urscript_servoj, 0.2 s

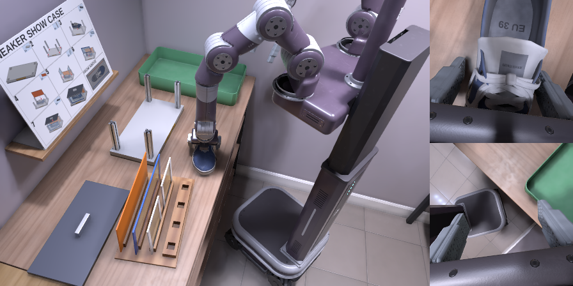R joints -12 10 41 109 60 30 54, 352 -31 279, -2 43 -90, 99 -12 -7, 94. L joints 51 44 74 63 85 26 -2, 298 322 30, 31 -32 -89, -72 -70 0, 94. Torso joints 870. Base. Camera -346 988 993, 46 -52 -71, -70 -71 7
servoj([-0.2009, 0.1756, 0.7133, 1.8941, 1.0441, 0.5188, 0.9421]) # right
rq_move(0) # right
servoj([0.8822, 0.7648, 1.2991, 1.0917, 1.4840, 0.4617, -0.0277]) # left
rq_move(0) # left
set_torso([0.870])
set_base([0.000, 0.000, 0.0000])

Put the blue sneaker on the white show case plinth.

servoj([0.8834, 0.7665, 1.2961, 1.0932, 1.4801, 0.4616, -0.0247]) # left
rq_move(109) # left
set_base([0.000, 0.000, 0.0001])
